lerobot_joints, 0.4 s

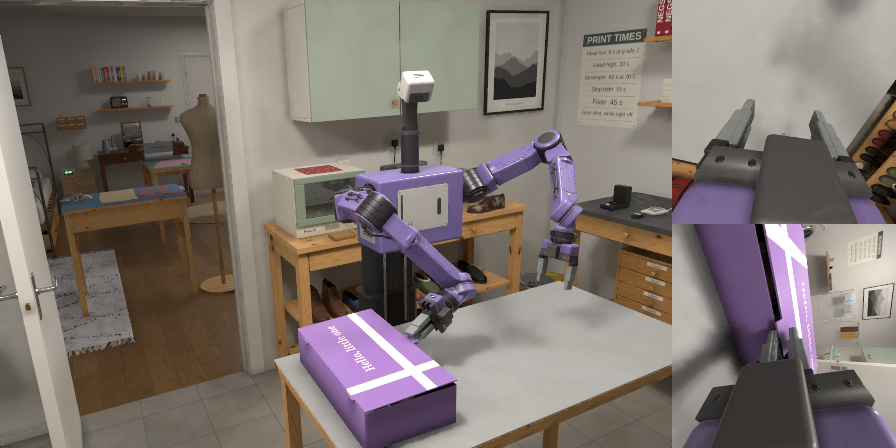R joints 104 16 41 103 -55 -139 131, 472 -270 119, 21 -90 -37, -2 -38 92, 16. L joints 138 48 28 113 -43 -61 -26, 469 240 161, 3 -17 -98, -99 -17 0, 80. Torso joints 813. Base. Camera 1524 -966 786, -87 40 -27, 43 90 -5
{"right_j1.pos": 104.1, "right_j2.pos": 15.6, "right_j3.pos": 41.2, "right_j4.pos": 102.6, "right_j5.pos": -54.8, "right_j6.pos": -138.8, "right_j7.pos": 131.0, "right_grip.pos": 17, "left_j1.pos": 138.4, "left_j2.pos": 48.4, "left_j3.pos": 27.9, "left_j4.pos": 113.4, "left_j5.pos": -43.4, "left_j6.pos": -61.5, "left_j7.pos": -26.2, "left_grip.pos": 85, "t1.pos": 812.7, "forward.pos": 0.0, "left.pos": 0.0, "turn_left.pos": 0.0}

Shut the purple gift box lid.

{"right_j1.pos": 103.0, "right_j2.pos": 14.7, "right_j3.pos": 40.5, "right_j4.pos": 101.6, "right_j5.pos": -55.1, "right_j6.pos": -138.7, "right_j7.pos": 131.3, "right_grip.pos": 17, "left_j1.pos": 138.4, "left_j2.pos": 48.5, "left_j3.pos": 27.9, "left_j4.pos": 113.4, "left_j5.pos": -43.4, "left_j6.pos": -61.5, "left_j7.pos": -26.3, "left_grip.pos": 85, "t1.pos": 812.7, "forward.pos": 0.0, "left.pos": 0.0, "turn_left.pos": 0.0}
